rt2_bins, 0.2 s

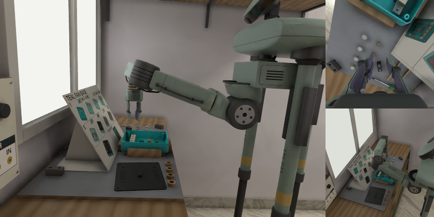R 632 -392 873, -1 0 -100, 89 45 -1, 34. Base. Camera 536 751 1144, -5 -98 -19, -100 4 6

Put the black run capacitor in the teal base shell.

0 141 99 121 128 128 146 182 128 128 128
